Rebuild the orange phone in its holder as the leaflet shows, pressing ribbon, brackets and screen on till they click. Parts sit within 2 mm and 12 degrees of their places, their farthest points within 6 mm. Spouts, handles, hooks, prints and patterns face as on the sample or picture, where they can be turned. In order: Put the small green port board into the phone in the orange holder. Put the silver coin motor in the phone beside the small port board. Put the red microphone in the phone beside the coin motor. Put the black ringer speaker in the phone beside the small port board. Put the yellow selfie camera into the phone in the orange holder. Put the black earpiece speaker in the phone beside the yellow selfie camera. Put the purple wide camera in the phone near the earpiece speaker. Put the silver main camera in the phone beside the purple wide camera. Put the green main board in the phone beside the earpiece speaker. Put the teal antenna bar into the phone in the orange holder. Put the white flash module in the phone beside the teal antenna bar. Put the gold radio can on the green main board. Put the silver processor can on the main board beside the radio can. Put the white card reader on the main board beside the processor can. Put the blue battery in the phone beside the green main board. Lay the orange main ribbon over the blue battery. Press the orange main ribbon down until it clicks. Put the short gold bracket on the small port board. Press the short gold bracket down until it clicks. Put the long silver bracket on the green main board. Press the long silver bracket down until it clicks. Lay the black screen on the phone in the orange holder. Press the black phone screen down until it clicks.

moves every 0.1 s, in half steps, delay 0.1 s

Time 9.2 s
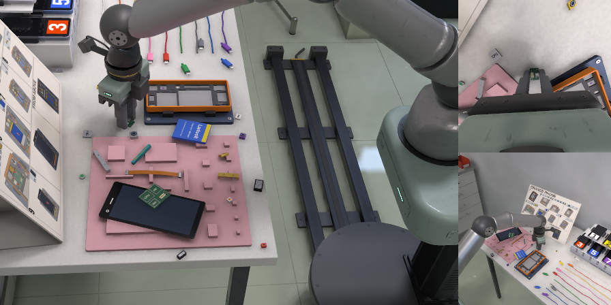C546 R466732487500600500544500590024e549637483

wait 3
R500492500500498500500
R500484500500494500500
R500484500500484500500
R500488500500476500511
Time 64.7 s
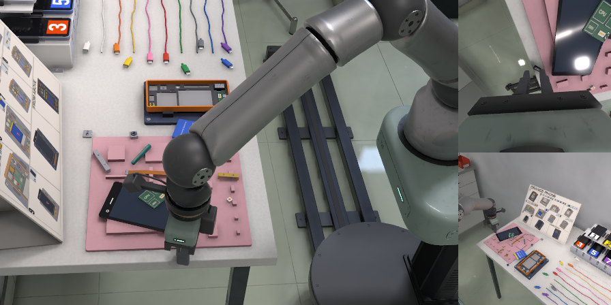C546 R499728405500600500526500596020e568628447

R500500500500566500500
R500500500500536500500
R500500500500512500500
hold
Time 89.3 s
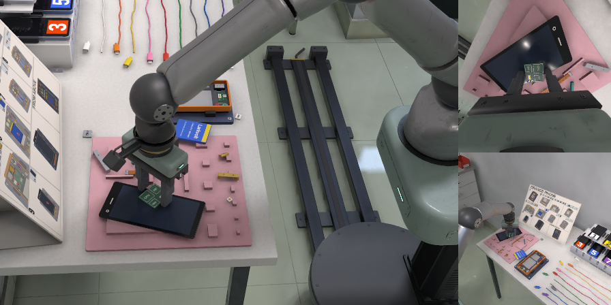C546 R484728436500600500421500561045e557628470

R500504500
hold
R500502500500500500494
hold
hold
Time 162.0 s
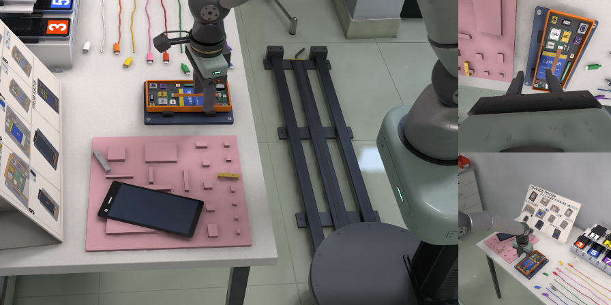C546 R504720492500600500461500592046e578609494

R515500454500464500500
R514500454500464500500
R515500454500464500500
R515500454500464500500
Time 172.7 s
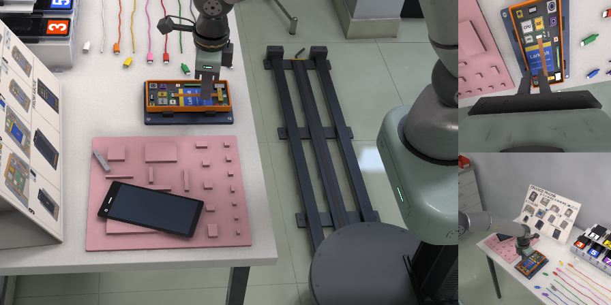C546 R503719496499600502508499600015e578609492

R436500440503536503500
R436500440501536504500
R435500442502538506500
R435502442504538505500
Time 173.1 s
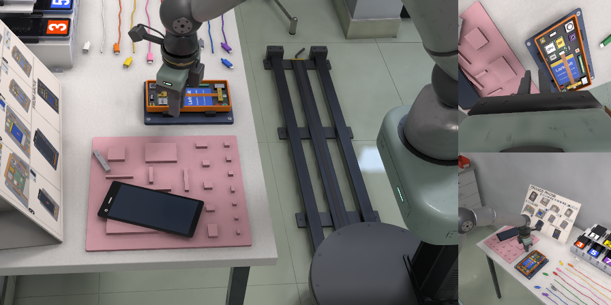C546 R489719483497600504535497594015e569615484

R437502442504536505500
R437502442502536506500
R435500442500536506500
R435502442502534506500
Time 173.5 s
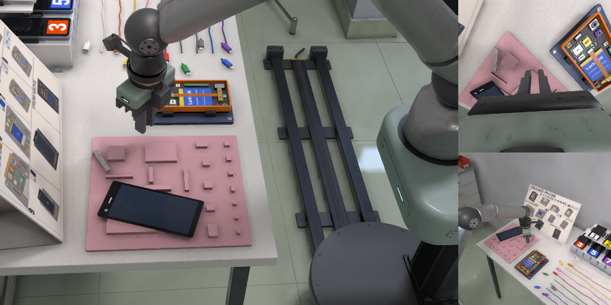C546 R475719470496600507560497580015e560624475

R439506443502534506500
R448516453500530506500
R461526466499524504500
R477526480501516502500
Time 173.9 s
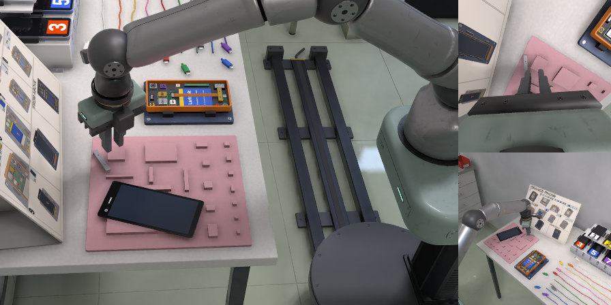C546 R462721458494599509579499562015e551637466

R489522491501508502500
R498512499
hold
hold
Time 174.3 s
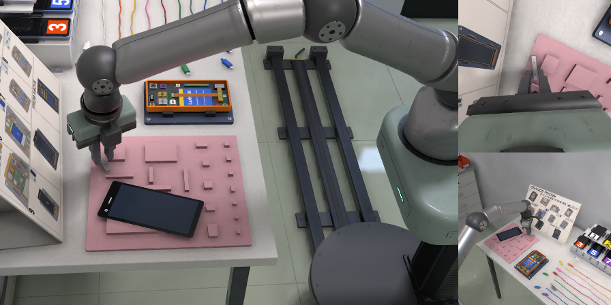C546 R458726455494599510583500555015e548643464

hold
hold
R500506500
R502512499
R502512499
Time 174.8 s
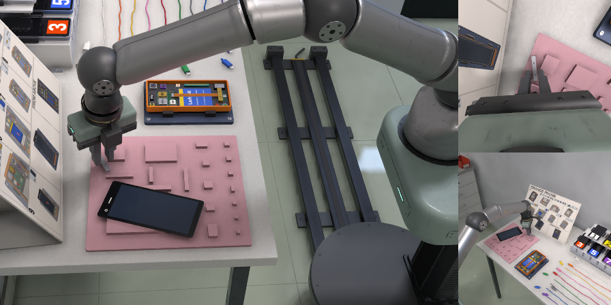C546 R458727455493599510583500555015e548643464

R500508500
R500506500
R500506500
hold
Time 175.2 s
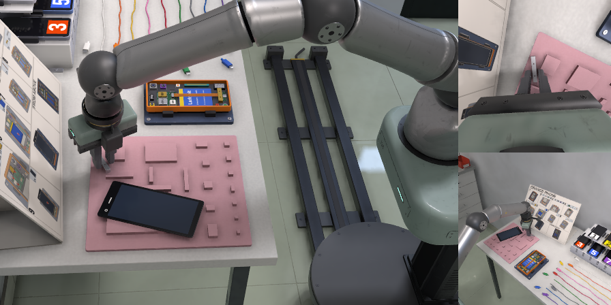C546 R459728455493599510583500555015e548643464

hold
R500500500500500500493
hold
hold
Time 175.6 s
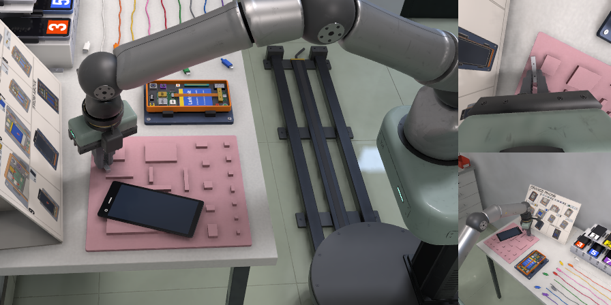C546 R459729455493599510583500555009e548643464

hold
R500488500
R502474501500502500500
R508460512500508500500
R516454526500514500500
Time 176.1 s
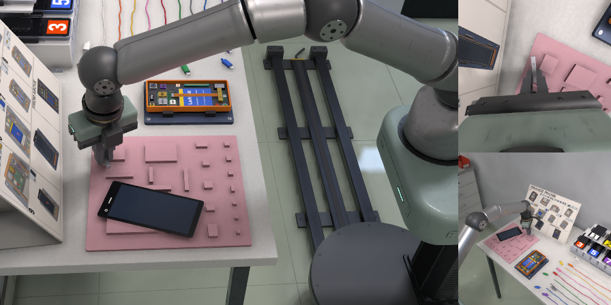C546 R459725456494599510584500554008e548642464

R533462549500518500500
R547478567500522500500
R554490578500524500500
R555498580500524500500
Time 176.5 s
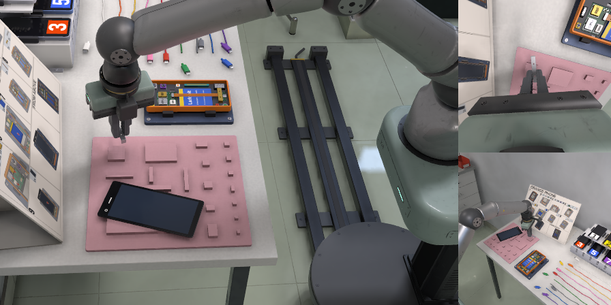C546 R467718468495599511591500541008e554632468

R555500582500524500500
R555500580499524498500
R551502574499524498500
R547508567502522499500
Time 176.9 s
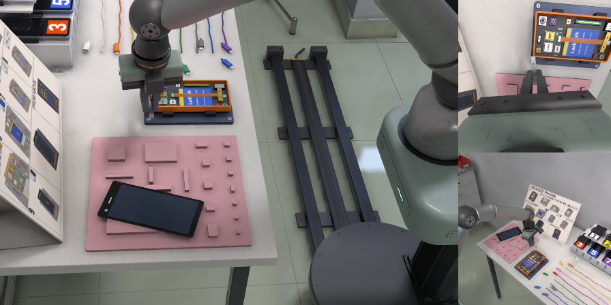C546 R479718486497599511597500523008e562622474

R539512555502518499500
R530512543500514500500
R520512532500508500500
R514510519500504500500
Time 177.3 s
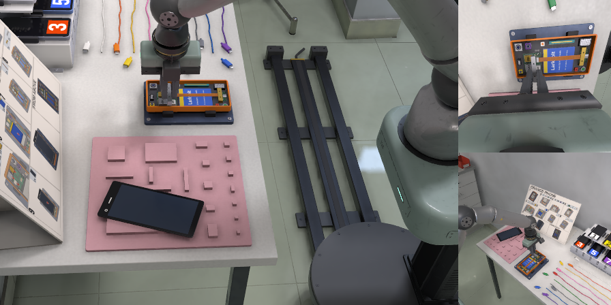C546 R487720497498599512599500510008e566618477

R507506508
hold
hold
hold
R499508498501500498500
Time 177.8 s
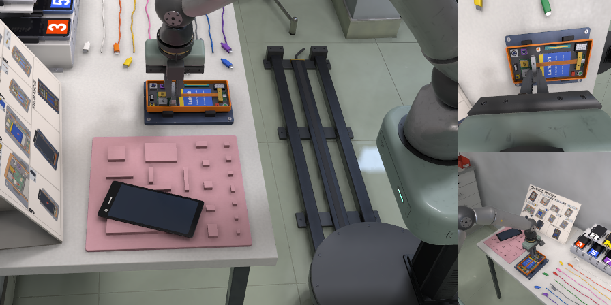C546 R489722499498599512600500509008e566617478

R499514498
R498514501
R500510500
R500508500
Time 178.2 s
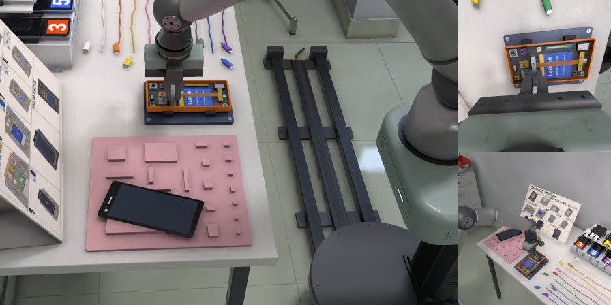C546 R489724499500599513600499509008e565619478

R500504500
R500502500
hold
hold
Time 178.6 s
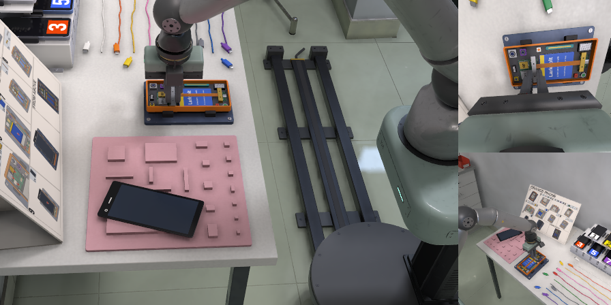C546 R489725499500599513600499509008e565619478

hold
R500500500500500500506
hold
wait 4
R500494500
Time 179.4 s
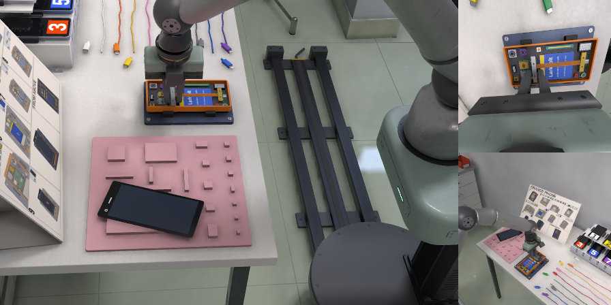C546 R489725499500599513600499509014e565619478

R501488502498500501500
R498492509487500500500
R498500513476500497500
R500502513482500497500
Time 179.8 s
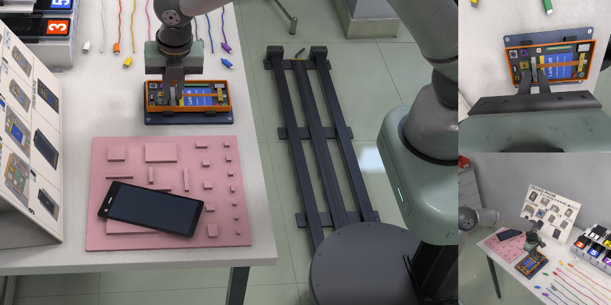C546 R488724500500600506600499509014e565619480

R501500502494500500500
hold
R500502500500500500486
hold
